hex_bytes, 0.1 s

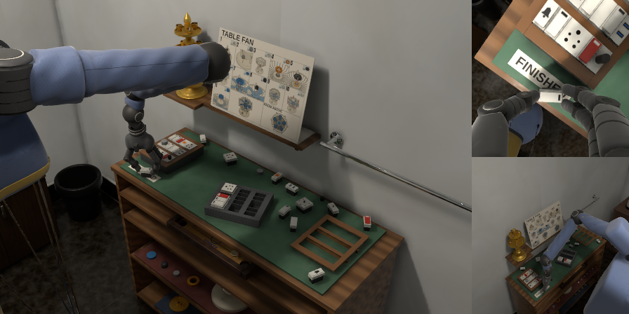R -364 1184 1672, 5 99 11, 99 -3 -15, 38, tips 0 -30 176, 15 30 178, -15 31 178. Base. Camera 1238, -1 56 83, 100 1 0

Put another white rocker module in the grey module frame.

7F885074D80C7EA874D8F800800800800800800800800800800800800
